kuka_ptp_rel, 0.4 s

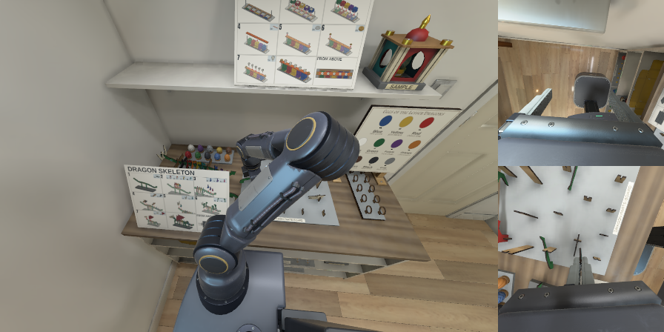R joints 3 -34 -77 124 -57 54 -69, -25 -503 154, -14 -4 -99, -32 95 1, 3. L joints -15 12 2 98 -20 77 23, 408 176 323, 0 0 -100, 0 -100 0, 110. Torso joints 531. Base. Head -86 49. Camera -24 -78 761, 5 -65 -76, -100 -7 0

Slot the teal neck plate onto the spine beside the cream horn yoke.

R: PTP_REL {A1 -17.41, A2 4.02, A3 -3.46, A4 -8.94, A5 3.65, A6 4.73, A7 -4.56}
R: GRIP(0.0)
